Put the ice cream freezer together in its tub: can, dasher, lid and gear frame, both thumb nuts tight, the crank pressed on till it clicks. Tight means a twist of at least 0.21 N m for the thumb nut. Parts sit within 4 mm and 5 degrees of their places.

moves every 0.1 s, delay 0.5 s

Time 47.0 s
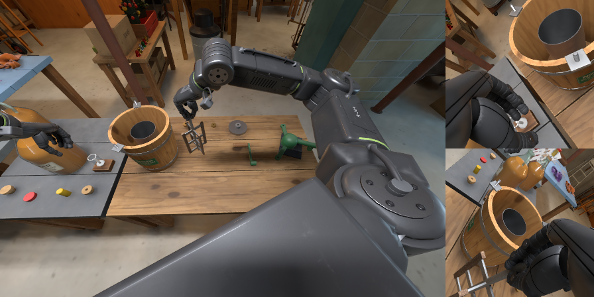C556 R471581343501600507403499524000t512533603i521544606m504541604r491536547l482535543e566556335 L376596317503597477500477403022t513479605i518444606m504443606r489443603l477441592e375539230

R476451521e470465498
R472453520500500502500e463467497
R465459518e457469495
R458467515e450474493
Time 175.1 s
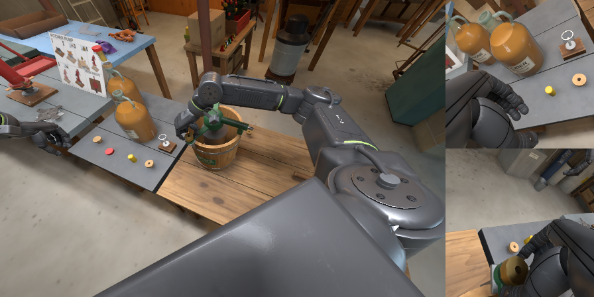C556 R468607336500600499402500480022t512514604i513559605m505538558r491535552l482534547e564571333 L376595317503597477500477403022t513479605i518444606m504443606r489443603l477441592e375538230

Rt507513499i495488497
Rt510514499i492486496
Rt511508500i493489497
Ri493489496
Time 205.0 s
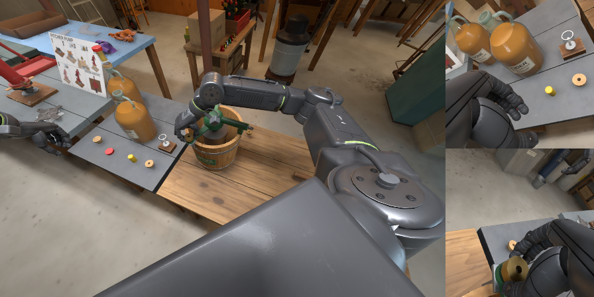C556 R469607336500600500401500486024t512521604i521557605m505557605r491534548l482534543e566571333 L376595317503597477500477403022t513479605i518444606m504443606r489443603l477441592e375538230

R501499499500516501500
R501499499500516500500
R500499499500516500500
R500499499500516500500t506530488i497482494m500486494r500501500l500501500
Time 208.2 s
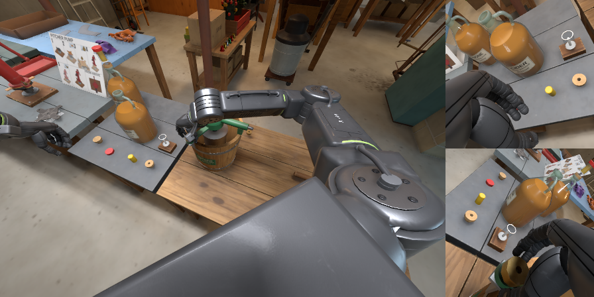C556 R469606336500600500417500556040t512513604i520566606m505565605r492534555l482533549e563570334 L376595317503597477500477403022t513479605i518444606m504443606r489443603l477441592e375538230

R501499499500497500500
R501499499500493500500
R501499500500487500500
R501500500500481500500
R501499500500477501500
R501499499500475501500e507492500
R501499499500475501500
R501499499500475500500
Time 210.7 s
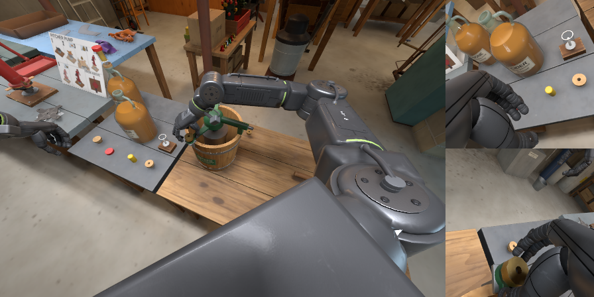C556 R469606336500600500402500481038t513514604i520564606m505564605r492534556l482532550e565567334 L376595317503597477500477403022t513479605i518444606m504443606r489443603l477441592e375538230

Rt501515496i499491497m500494497r500500499l500500499
Rt503530489i498484494m499487494r500500497l500500498
Rt505539481i497479492m499482491
Rt505538482i497479492l501500498
Ri497477492m500482492r500500498l501500498
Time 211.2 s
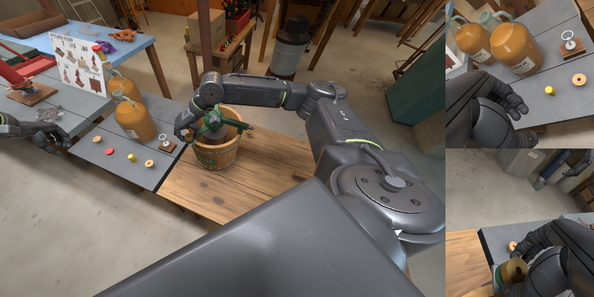C556 R469606336500600500402500481027t513518605i520558606m505558606r492534556l482532550e565567334 L376595317503597477500477403022t513479605i518444606m504443606r489443603l477441592e375538230

Rt505534485i499479493m500483493r500500498
Rt504529489i499482494m500486495r500500498l500500498
Rt504528489m500487495r500500498l500500498
Ri497484495r500500498
Ri498483494r500500498l500501498
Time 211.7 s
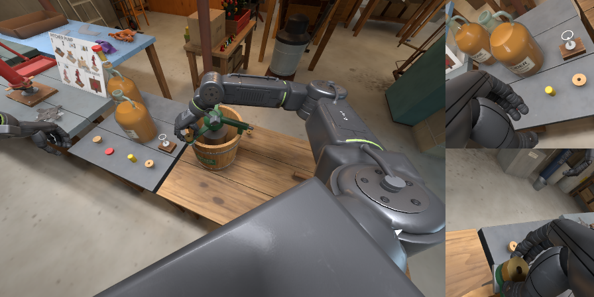C556 R469606336500600500402500481023t512521604i518557605m504557605r492534552l483533547e565567334 L376595317503597477500477403022t513479605i518444606m504443606r489443603l477441592e375538230

Rt504528490r500501498
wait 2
R501499499500504500500
R502499499500509500500r499501499l500501499
R502499499500514500500
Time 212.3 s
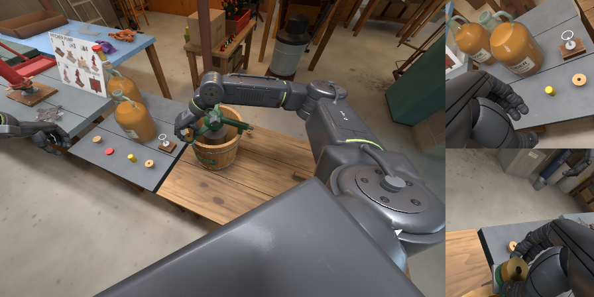C556 R469606336500600500402500481024t512520604i520557606m505557605r492534548l482534544e565567334 L376595317503597477500477403022t513479605i518444606m504443606r489443603l477441592e375538230

R502499499500516500500
R501499499500516500500t506532487i497482494m499485494r500501499l500501500
R501499500500516500500t508535484i497480492m499483492
R501499500500516500500t510538481i497479491m499481491
R501499501500517500500
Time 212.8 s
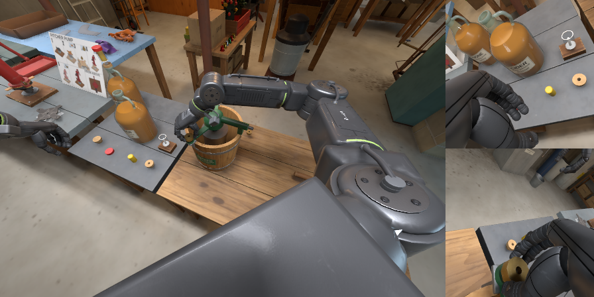C556 R469606336500600500401500488024t511521604i520557606m505557605r491535547l482534543e566567334 L376595317503597477500477403022t513479605i518444606m504443606r489443603l477441592e375538230

R501499501500517500500i497479492
R501499501500517500500t514538481
R501499501500514501500
R501499500500510501500
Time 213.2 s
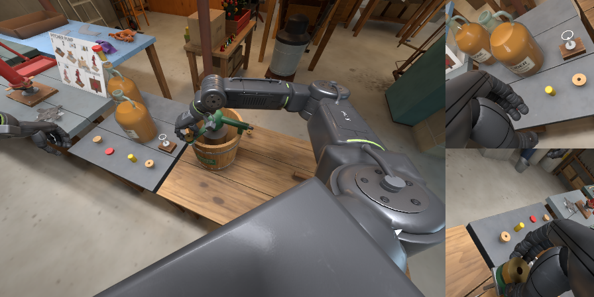C556 R469606336500600500400500505023t507521604i520555605m504557605r491536547l482535543e567567334 L376595317503597477500477403022t513479605i518444606m504443606r489443603l477441592e375538230

R501499499500508500500e499497501
R501499499501506500500t517537481i494479491
R501499499501506500500
R501499499500507500500i492478490
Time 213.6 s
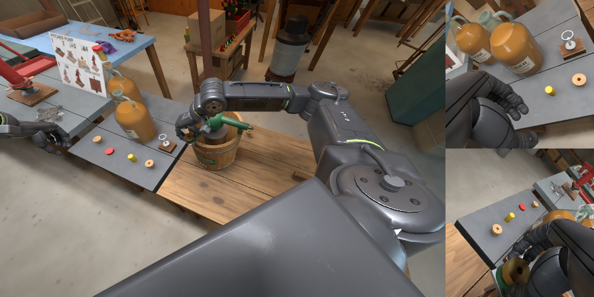C556 R469606336500600500403500522021t506522603i523554605m503557605r491536547l482535543e567567334 L376595317503597477500477403022t513479605i518444606m504443606r489443603l477441592e375538230

R500499497500509500500t517537480i490477489
R500499497500512500500
R500499498500515500500
R501499499500499500500t520538480i498475490m502485493
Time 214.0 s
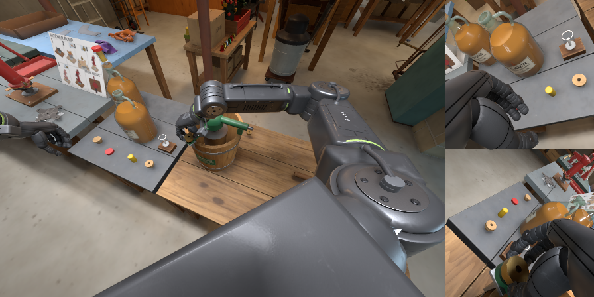C556 R469607336500600500404500529019t507523603i527553605m503555604r491536547l482535543e567567333 L376596317503597477500477403022t513479605i518444606m504443606r489443603l477441592e375538230

Ri501477491
hold
hold
R499499493t513537480i496474489m499490495
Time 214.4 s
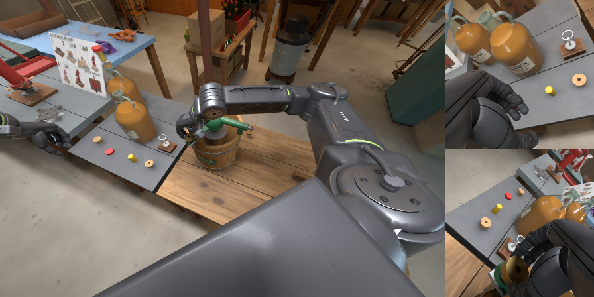C556 R469607336500600500408500540020t507522603i516557605m503553604r491536547l482535543e566568333 L376596317503597477500477403022t513479605i518444606m504443606r489443603l477441592e375538229

Ri493471487m499496498
R499499498500500500500
Ri498472488
hold
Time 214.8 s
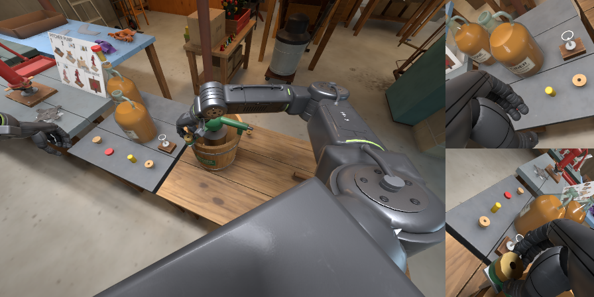C556 R469607337500600500407500536017t514523604i523558606m506548602r491536547l482535543e566567332 L376595316502597477500477403022t513479605i518444606m504443606r489443603l477441592e375538229

R499499497i496471488m500498500
R500499499
hold
hold
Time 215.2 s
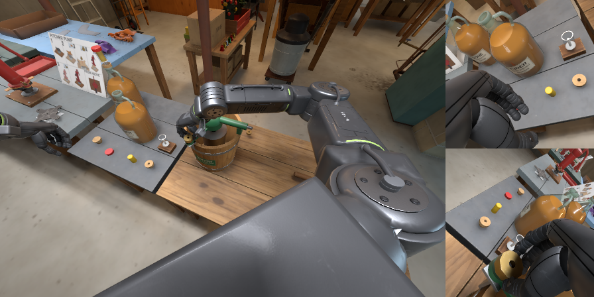C556 R470607337499600500406499535016t514524604i520558606m505547601r491536547l482535543e567567333 L376595316502597477500477403022t513479605i518444606m504443606r489443603l477441592e375538229

hold
R500499499500500500500
Rt510535481i496470487m500499500
hold
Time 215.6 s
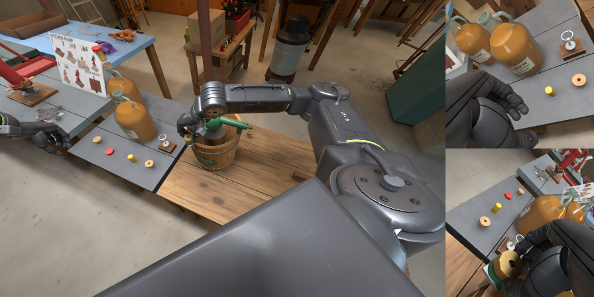C556 R470607338499600500406499535016t514524604i520559606m505546602r491536547l482535543e567567333 L376595317503597477500477403022t513479605i518444606m504443606r489443603l477441592e375538230

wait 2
Rt505519493i497484495m500501500
Rt500499500i500499500m500500499
Ri500501500m500501500
Rt501499500i500501500m500502501
Rt501499500i500502500m500503501
Ri500503500m500503501
Rt500493500i500507499m500512501r500499503l500499503
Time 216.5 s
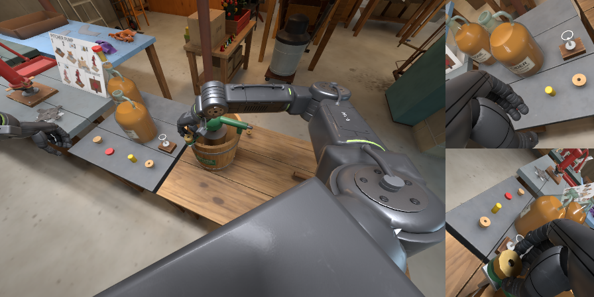C556 R470607338499600500406499535017t514523604i520559606m505547602r491536547l482535543e567567333 L376595317503597477500477403022t513479605i518444606m504443606r489443603l477441592e375539230

Rt499490500m500514502l500499502
Rt499493500i500502499m500512501r500499506l501498505
R501500499t499498500m501507501r500499504l500499503
Rr500500503l500500503
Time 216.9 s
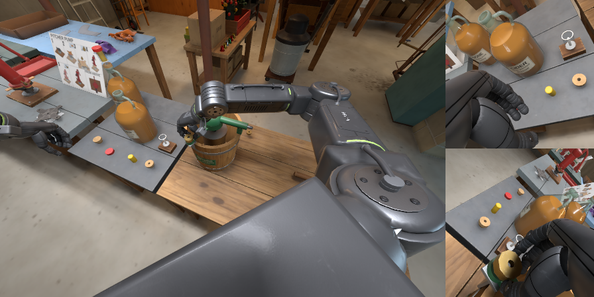C556 R470607338499600500406499535023t514520604i520562606m505549603r491536547l482535543e567567333 L376596317503597477500477403022t513479605i518444606m504443606r489443603l477441592e375539230

Rr500500502l500500501
Rl500500501
hold
Rr500500501l500500501
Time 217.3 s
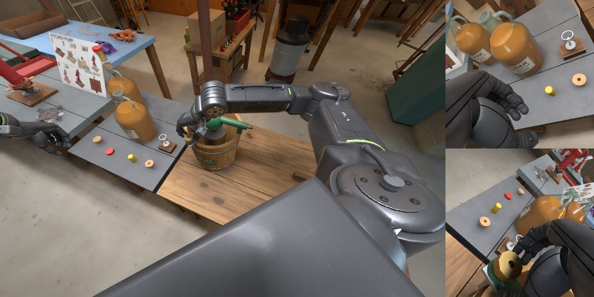C556 R470607338499600500406499535040t513512604i520566605m505564604r492534552l482533547e567567333 L376596317503597477500477403022t513479605i518444606m504443606r489443603l477441592e375539230

hold
Rl501500501
hold
R501498499
R499494496
R498490494
R498489493500497500500
R499491495500493500500
R499494496500487500500
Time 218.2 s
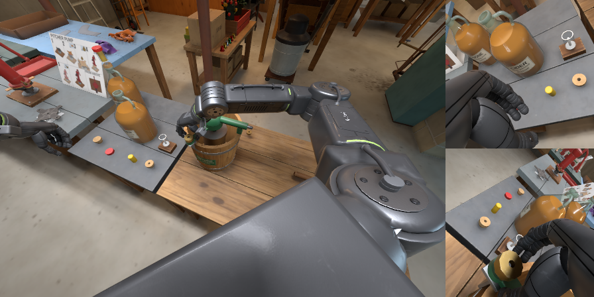C556 R470607338500600500406499535040t513513604i520566605m506565605r492534555l482533550e567567333 L376596317503597477500477403022t513479605i518444606m504443606r489443603l477441592e375539230

R500496496500481500500
R500498495500477500500
R500499495500476500500
R500499495499475500500
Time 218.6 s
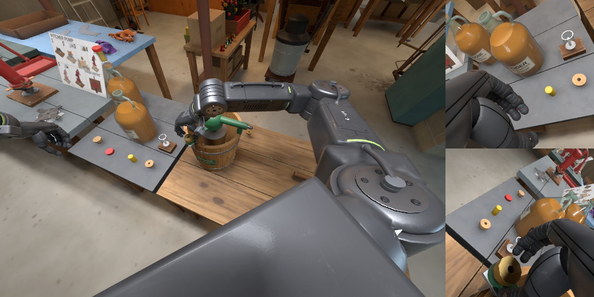C556 R469604336500600500405500533040t513513604i520566605m506565605r492534555l482533550e567566334 L376596317503597477500477403022t513479605i518444606m504443606r489443603l477441592e375539230

R500499495499476500500
R500499495500478500500
R500500496500483500500
R500503497500488500500
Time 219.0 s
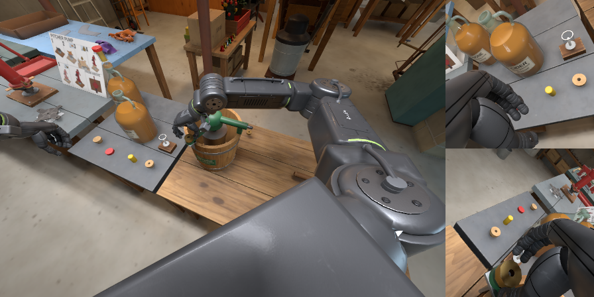C556 R469603335500600500401500511040t513513604i520566605m506565605r492534555l482533550e567566334 L376596317503597477500477403022t513479605i518444606m504443606r489443603l477441592e375539230

R501507498
R501509499
R501509499
R501506499
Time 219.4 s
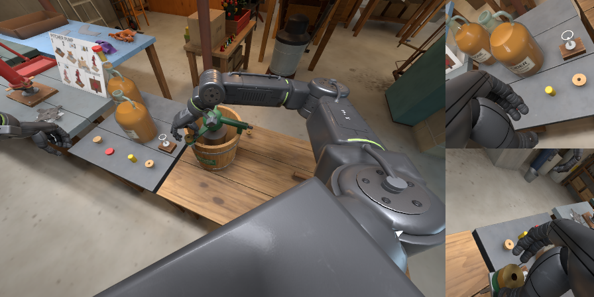C556 R469603334500600500401500486040t513513604i520566605m506565605r492534555l482533550e565566334 L376596317503597477500477403022t513479605i518444606m504443606r489443603l477441592e375539230

hold
R501501499
hold
Rt500505500i499495500m500496500
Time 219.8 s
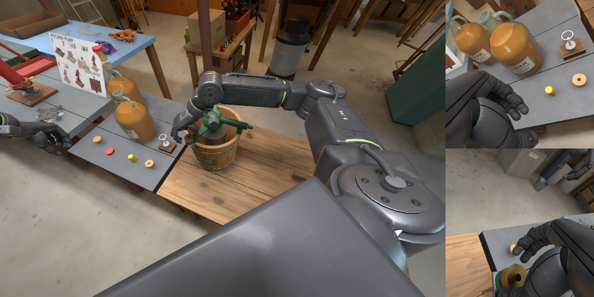C556 R468606333500600500402500480040t513513604i520566605m506565605r492534555l482533550e565567334 L376596317503597477500477403022t513479605i518444606m504443606r489443603l477441592e375539230

hold
Rm500496500
Rt500504500i500496500m500496500
Rt500499500i500496500m500496500
Ri500496500m500496500
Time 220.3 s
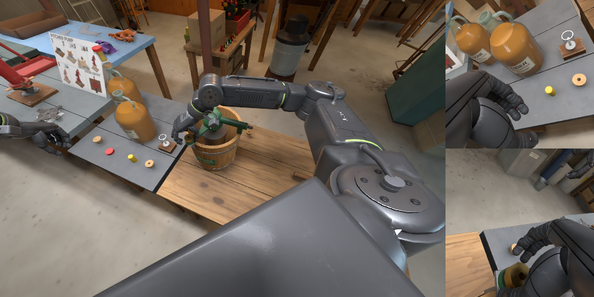C556 R468607333500600500402500480040t513513604i520566605m506565605r492534555l482533550e565567334 L376596317503597477500477403022t513479605i518444606m504443606r489443603l477441592e375539230

Ri500496500m500496500
Ri500496500m500496500
Ri500496500m500501500
Ri500496500
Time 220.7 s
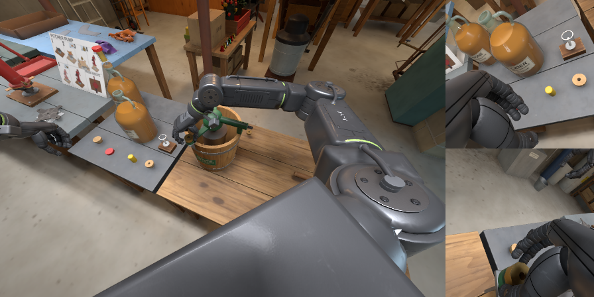C556 R468607333500600500402500481030t513517604i520560605m506559605r492534555l482533550e565567334 L376595317503597477500477403022t513479605i518444606m504443606r489443603l477441592e375539230

Ri500496500
Ri500496500
Ri500496500
Rt500506499i500498499m500498499
Rt501517497i499494498m499493498r500500498l500500498
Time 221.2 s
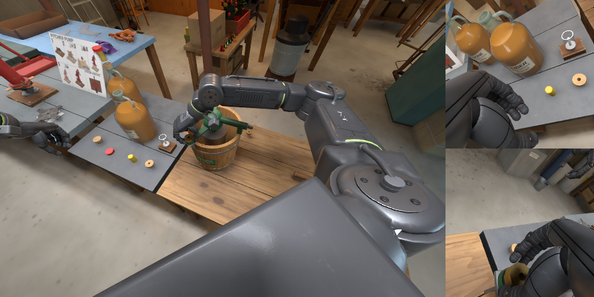C556 R468606333500600500402500481027t513515604i520553605m506557605r492534555l482533550e565567334 L376596317503597477500477403022t513479605i518444606m504443606r489443603l477441592e375539230

Rt501520496i499492497m499491497
Rt501520495i498491496m499491497r500500498
Rt501522493i498490496m500489496r500500498l501500498
Rt502525491i498488495m500487495r500500498
Rt502529489i498487494m500486494r500500498l500500498
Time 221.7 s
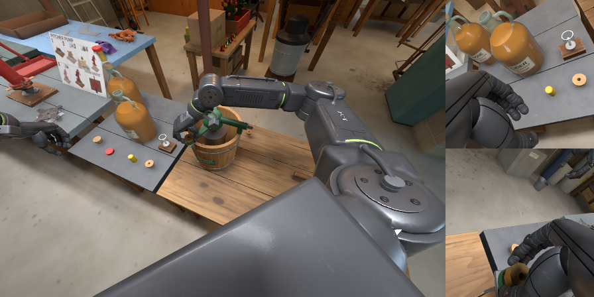C556 R468607333500600500402500481024t513517604i520550605m506557605r492534555l482533550e565567334 L376596317503597477500477403022t513479605i518444606m504443606r489443603l477441592e375539230

Rt503532486i497485493m499484493r500500498l500500498
Rt503535483i496484492m498482491r500500498
Rr500500498l500501498
Rt501537482i495482492m499478490r500500498
Rt501535483i497488495m502477489r500501498
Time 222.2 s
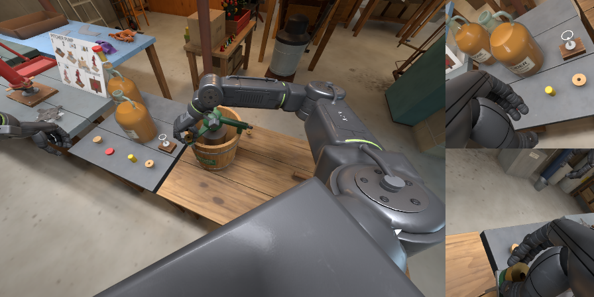C556 R468607333500600500402500480018t514521604i521548604m506556604r492534551l482533546e565567334 L376595317503597477500477403022t513479605i518444606m504443606r489443603l477441592e375539230

R500499504500505500500t499524487i497489496m500479491l500501499
R503500504500510500500i497484493m498481492
R505499503500514501500t499520488i498482491r500501499
R505500503500516500500t499521487i496479490m499481490
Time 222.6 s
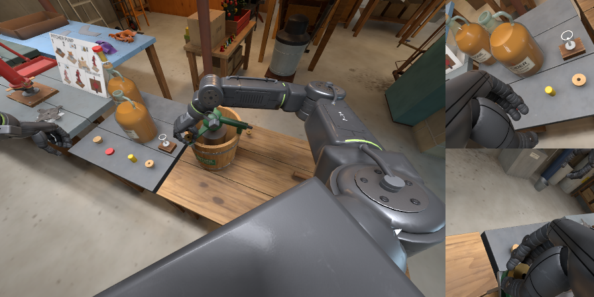C556 R468607333500600500402500480000t519535600i519539601m504554604r492534549l482534544e564568335 L376595317503597477500477403022t513479605i518444606m504443606r489443603l477441592e375539231

R505500503500517500500t499522486m499480489e504496500
R504500503500517500500m499479489
R504500504501517500500t500522486i493478488
R505500504500517500500t500522486i493477488
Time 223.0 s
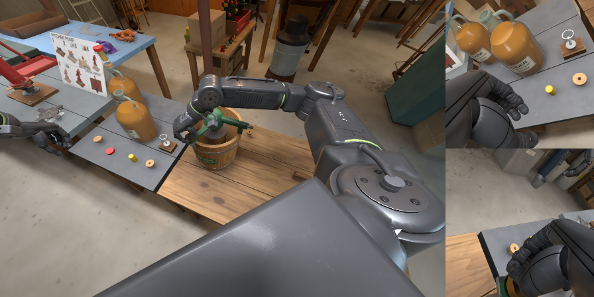C556 R468606333500600499401500488000t519540599i519544605m505550605r492535548l482535543e566568335 L377596317503597477500477403022t513479605i518444606m504443606r489443603l477441592e376538231

R505500503500517500500t500522486m498481489
R505500504500517500500t501523486i492477488
R505500504500517500500m498481489
R505500504500518500500t502523485i491477488
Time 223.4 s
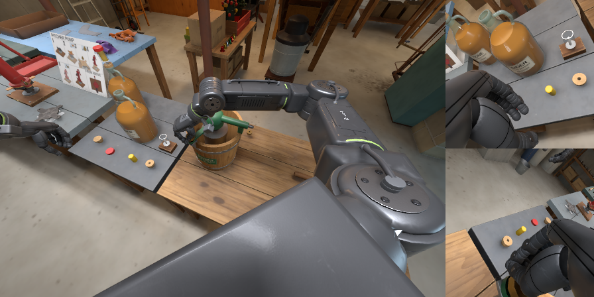C556 R468606333500600500400500505000t518541599i520544606m506547605r492536547l482535543e567567335 L377596317503597477500477403022t513479605i518444606m504443606r489443603l477441592e376538231

R506500504501518500500m498481489
R506500504501518500500
R506500505501517499500t504521486m498480488
R505501505500517499500
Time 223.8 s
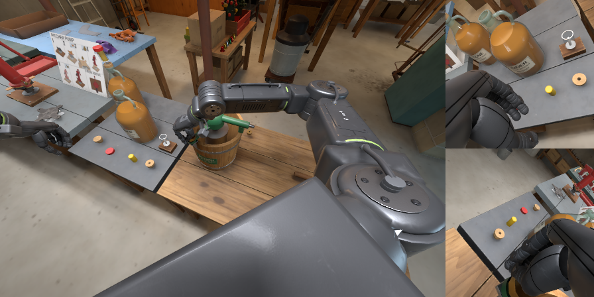C556 R468606333500600499403500522000t515543599i521543606m505545605r492536547l482535543e566567335 L377595317503597477500477403022t513479605i518444606m504443606r489443603l477441592e376538231

R505501505500517500500
R505501505500517500500e493498502
Rt504522485e495495502
hold
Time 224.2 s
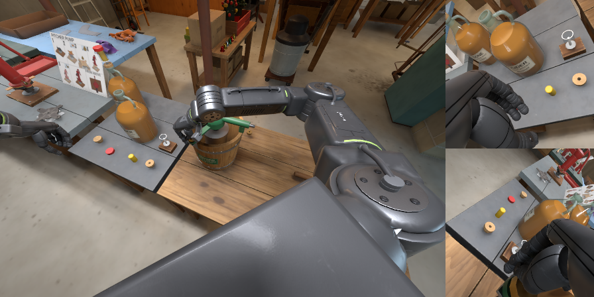C556 R468606333500600500408500540000t514545599i521539604m506544605r492536547l482535543e565568335 L377595317503597477500477403022t513479605i518444606m504443606r489443603l477441592e376538231

hold
hold
Rt503518488i492484491m498483490r499501499l500500499
R503500501500500500500t501511493i495488494m498487493r499501498
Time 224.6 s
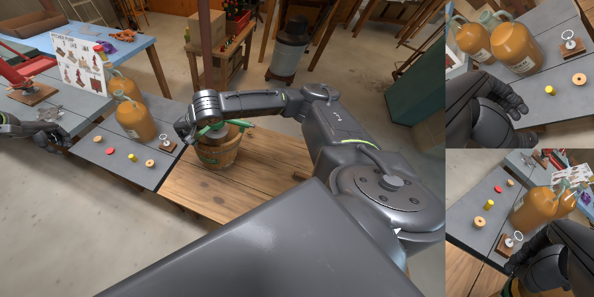C556 R468606333499600499416500554000t514545599i521539604m506544605r492536547l482535543e563569335 L377596317503597477500477403022t513479605i518444606m504443606r489443603l477441592e376538231

Rt500504498i497492496m499491496l500501498
R503500501t498496501i499495498m499495498r500501498
Rt497491502i499498499m499498499r500501500l500501500
Ri499498499r500499502l501499502
R501500500500500500500r500499504l501498503
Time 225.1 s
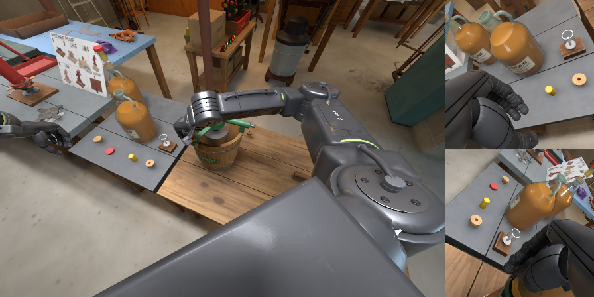C556 R467606333499600499417500555000t514544599i521539605m506544605r491536546l482535542e563568336 L377596317503597477500477403022t513479605i518444606m504443606r489443603l477441592e376538231

Rm499497499r500499504l501498503
R502499500t498495501i500499500r500499503
Rl500499502
hold
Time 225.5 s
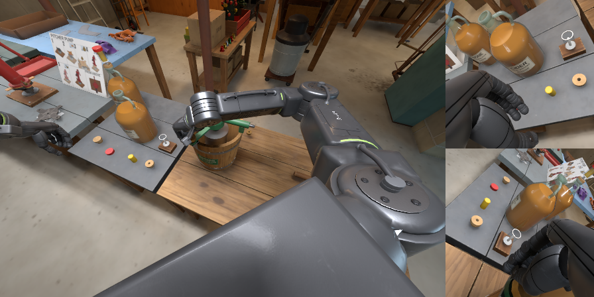C556 R467606332499600499417500555000t513540600i522539604m506544605r491537546l481536542e562568335 L377596317503597477500477403022t513479605i518444606m504443606r489443603l477441592e376539231

R501500500
hold
R502500500
hold
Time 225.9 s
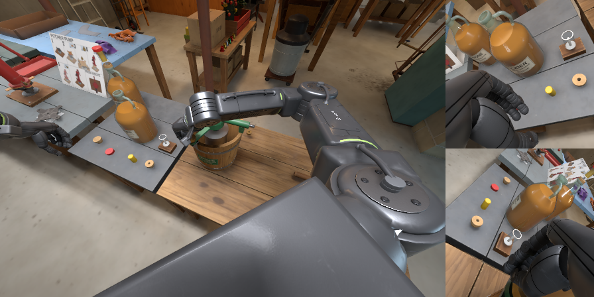C556 R466606332499600499416500555000t512538600i522539604m505543606r492535550l482534545e561568335 L376596317503597477500477403022t513479605i518444606m504443606r489443603l477441592e375539230

R501499499t499498502
hold
Rt499499501
R502500500
Ri499499500
Rt499497501i500499500m500499499r500500501
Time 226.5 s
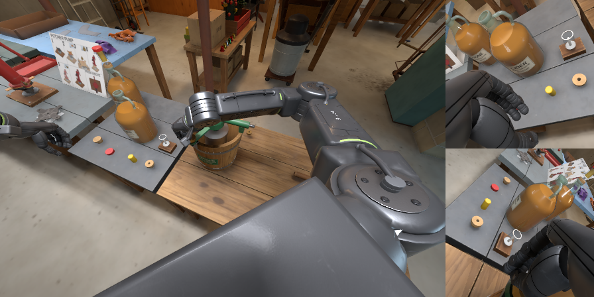C556 R466606332499600499416500555000t511536600i521538604m505543605r491535550l482533546e561568335 L376596317503597477500477403022t513479605i518444606m504443606r489443603l477441592e375539230

Rt499490502i502508502m501508500r500500502l501500501
Rt499481502i502520504m500514500r500499504l501499502
Rt500479502i501524503m500519500r500499504l501499503
Rt500482501i499521500m500516500
Rt501490500i499513498m500509500
Rt501497500i499509498l500500501
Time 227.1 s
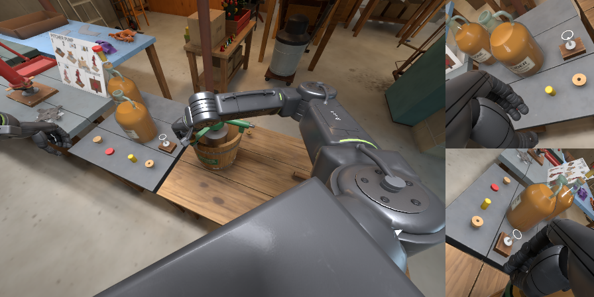C556 R466606332499600499416500555000t511534602i521539604m505545605r492535551l482533546e561568335 L376596317503597477500477403022t513479605i518444606m504443606r489443603l477441592e375539230

Ri499504499
Rt501501501i499501499
hold
Rt501501501
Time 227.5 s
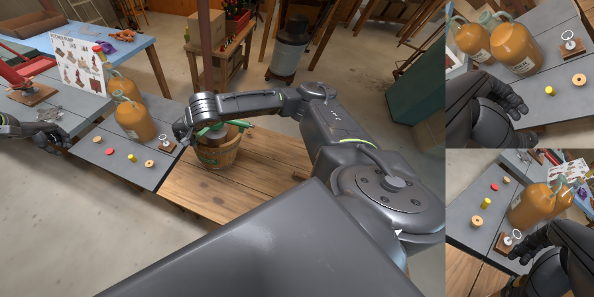C556 R466606332499600499417500555038t511512604i521562607m505564605r492534555l482532549e561568335 L376596317503597477500477403022t513479605i518444606m504443606r489443603l477441592e375538230

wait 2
R503499501500497500500
R505500503500493500500
R507500504501487500500
R507500504501482500500
R507499503501478500500
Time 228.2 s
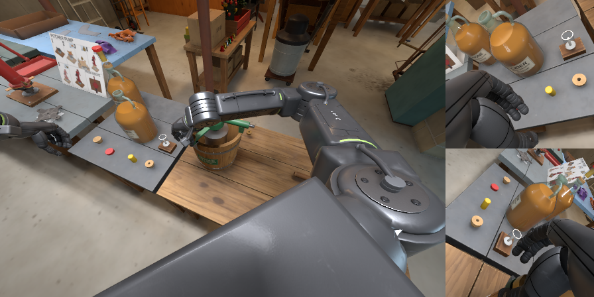C556 R466606332499600499416500555040t512513605i520566605m505565605r492534555l482532550e561568335 L376596317503597477500477403022t513479605i518444606m504443606r489443603l477441592e375539230

R507499503500476500500
R507499503500475501500
R507500503500475501500
R507500504500475501500
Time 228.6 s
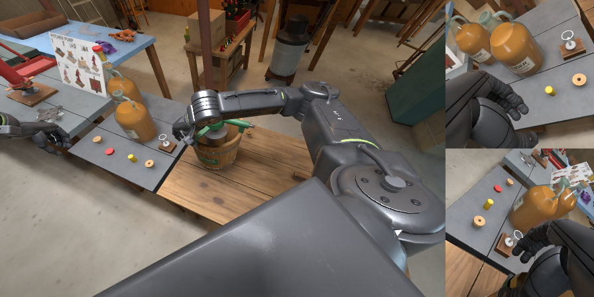C556 R467606333500600499412500548040t513513605i520566605m505565605r492534555l482532550e564567334 L376596317503597477500477403022t513479605i518444606m504443606r489443603l477441592e375539230

R507500503500475500500
R506499503500476500500
R505499502500477500500
R504499502500482500500
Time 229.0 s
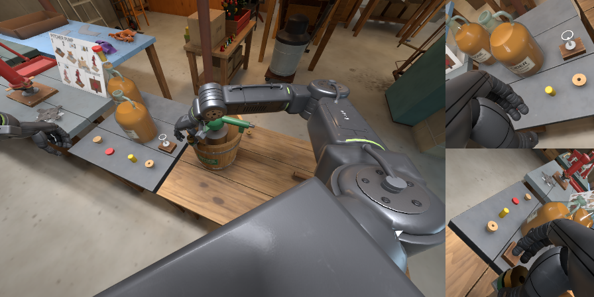C556 R469607334500600500403500523040t513513605i520566605m505565605r492534555l482532550e568566334 L376596317503597477500477403022t513479605i518444606m504443606r489443603l477441592e375539230

R504499501500486500500
hold
hold
hold
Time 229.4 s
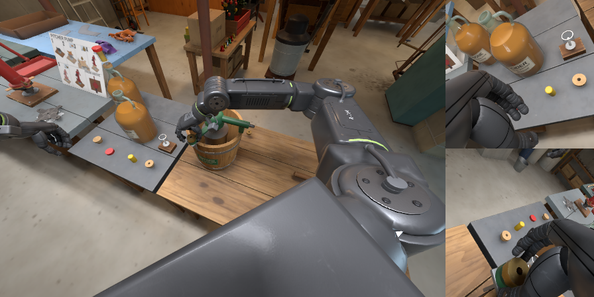C556 R471607335500600500400500496040t513513605i520566605m505565605r492534555l482532550e569565333 L376596317503597477500477403022t513479605i518444606m504443606r489443603l477441592e375538230

hold
hold
Rt500505500i500495500m500495500
hold
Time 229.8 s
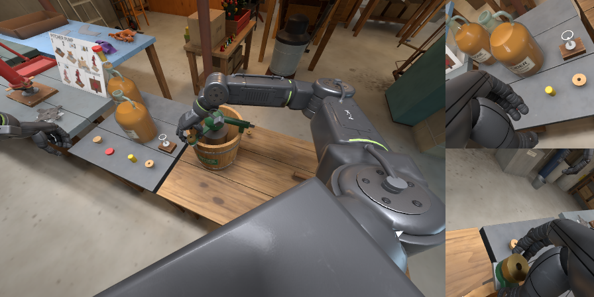C556 R472607336500600500402500481040t513513605i520566605m505565605r492534555l482532550e568565333 L376596317503597477500477403022t513479605i518444606m504443606r489443603l477441592e375538230

Rt500505500i500495500m500495500
Rt500505500i499500500m500500499
Rt500505500m500501500
Rt500505500m500501500
Rt500505500
